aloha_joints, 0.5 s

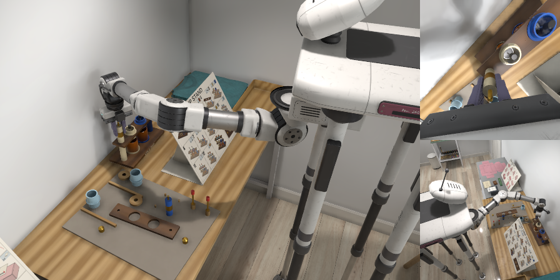R joints -26 101 106 65 73 80 2, 881 -57 169, 0 0 -100, -62 -78 0, 24. Torso joints 684. Base. Camera 217 1004 1126, 20 -74 -64, -96 -28 1
[-0.458, 1.762, 1.852, 1.141, 1.274, 1.400, 0.042, 0.22, 0.684, 0.000, 0.000, 0.000]

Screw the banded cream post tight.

[-0.462, 1.739, 1.818, 1.138, 1.309, 1.421, 0.542, 0.00, 0.684, 0.000, 0.000, 0.000]
